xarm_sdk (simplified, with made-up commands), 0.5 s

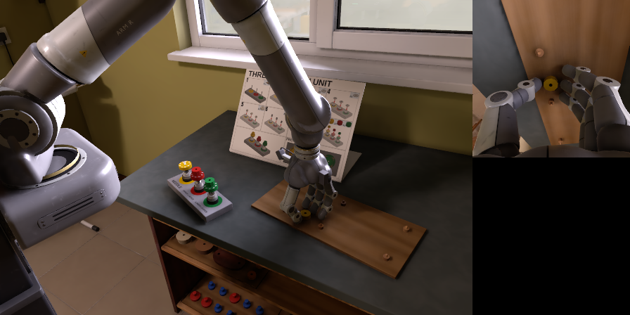R 552 -229 792, 0 0 -100, 99 -14 0, 35, tips 0 -30 175, 30 28 178, 0 28 178, -30 28 178. Camera -31 -678 1406, 54 66 -51, 74 -67 -9
arm.set_servo_cartesian([551.7, -229.3, 791.5, 180.0, -0.1, 81.8])
arm.set_gripper_position(195)
arm.move_thumb(0.0, -30.4, 175.3)
arm.move_index(30.3, 28.1, 178.1)
arm.move_middle(0.0, 27.8, 178.1)
arm.move_ring(-30.3, 27.8, 178.0)

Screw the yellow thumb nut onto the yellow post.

arm.set_servo_cartesian([551.0, -229.2, 790.5, 180.1, -0.1, 81.8])
arm.set_gripper_position(118)
arm.move_thumb(0.0, -23.1, 176.1)
arm.move_index(30.3, 19.8, 178.1)
arm.move_middle(0.0, 20.2, 178.1)
arm.move_ring(-30.3, 20.1, 178.1)
